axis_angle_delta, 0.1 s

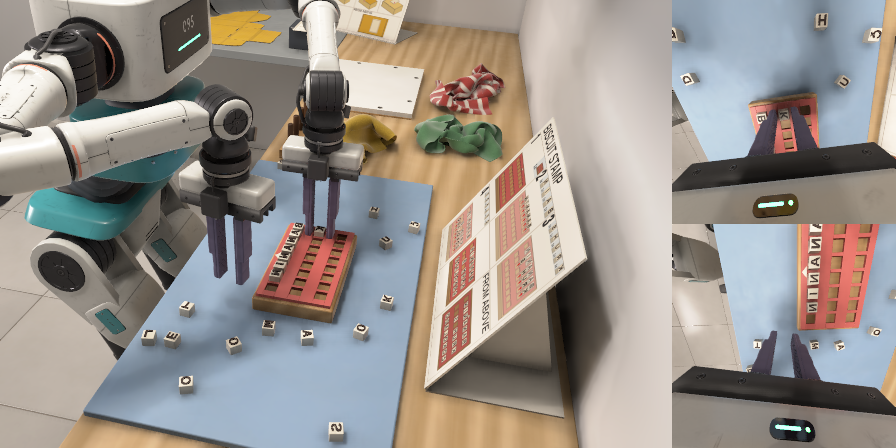R 333 -331 84, 0 0 -100, 98 -20 0, 27. L 430 -138 56, 0 0 -100, 100 -1 0, 27. Base. Camera 602 -1034 664, -13 83 -55, 98 19 5

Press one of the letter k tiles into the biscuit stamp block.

right position: 0.0 0.0 0.0
left position: 0.0 0.0 0.0; rotation: -0.28 -0.24 -0.93 0.1
base: 0.0 0.0 0.0
